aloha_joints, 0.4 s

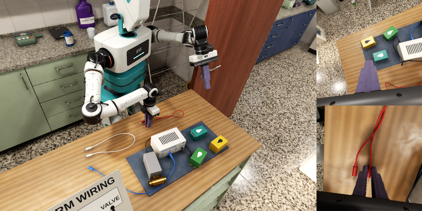R joints 72 50 -80 123 -102 93 1, 368 -187 12, 0 0 -100, 95 -32 1, 11. L joints 101 2 -62 64 -112 100 24, 597 -23 311, 44 -14 -89, -52 -85 -12, 0. Torso joints 375. Base. Camera 811 -858 919, -37 63 -68, 83 56 8
[1.766, 0.036, -1.076, 1.109, -1.955, 1.753, 0.410, 0.00, 1.260, 0.871, -1.391, 2.152, -1.775, 1.631, 0.016, 0.09, 0.375, 0.000, 0.000, 0.000]

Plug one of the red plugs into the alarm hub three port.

[1.766, 0.038, -1.076, 1.112, -1.954, 1.753, 0.411, 0.00, 1.295, 0.858, -1.362, 2.152, -1.725, 1.666, 0.026, 0.00, 0.375, 0.000, 0.000, 0.000]
